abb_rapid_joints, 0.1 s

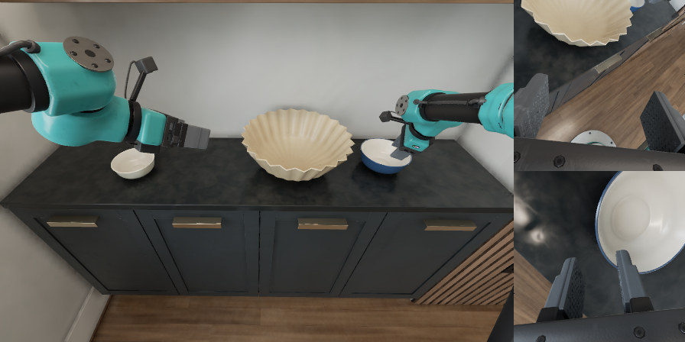R joints 2 31 86 -17 43 108, 714 -364 157, 34 12 -93, 92 -26 30, 34. L joints -14 -10 120 30 31 134, 442 197 351, 58 -63 -52, -62 -76 22, 94. Camera 53 10 613, 74 9 -67, 12 -99 0
T_ROB_R: MoveAbsJ [2.1,30.9,86.2,-16.8,43.3,108.3], vmax, fine, tool0;
T_ROB_R: g_MoveTo 34.5;
T_ROB_L: MoveAbsJ [-14.2,-10.5,119.7,29.8,30.7,134.3], vmax, fine, tool0;
T_ROB_L: g_MoveTo 94.0;

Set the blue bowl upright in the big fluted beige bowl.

T_ROB_R: MoveAbsJ [2.3,33.4,85.9,-18.5,41.7,107.5], vmax, fine, tool0;
T_ROB_L: MoveAbsJ [-14.2,-10.5,119.7,29.9,30.8,134.2], vmax, fine, tool0;
